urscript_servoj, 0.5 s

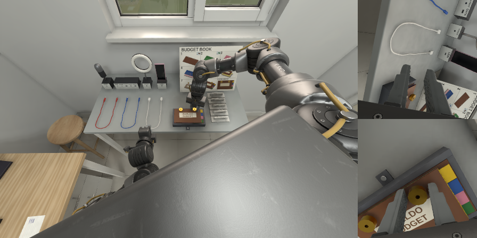R joints 75 44 -106 95 -64 -13 7, 479 -336 58, 0 0 -100, -74 -67 0, 31. L joints 15 7 -78 114 71 -59 -105, 438 -24 130, 76 -31 -58, 55 -19 82, 21. Torso joints 769. Base. Camera 110 -31 728, 45 -23 -86, -46 -89 0
servoj([1.3071, 0.7645, -1.8578, 1.6512, -1.1151, -0.2241, 0.1272]) # right
rq_move(182) # right
servoj([0.2681, 0.1196, -1.3651, 1.9944, 1.2376, -1.0359, -1.8266]) # left
rq_move(206) # left
set_torso([0.769])
set_base([0.000, 0.000, 0.0000])

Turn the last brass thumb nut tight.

servoj([1.4061, 0.7356, -2.0378, 1.6718, -1.0082, -0.1778, -1.0162]) # right
servoj([0.2682, 0.1210, -1.3652, 1.9936, 1.2337, -1.0355, -1.8214]) # left
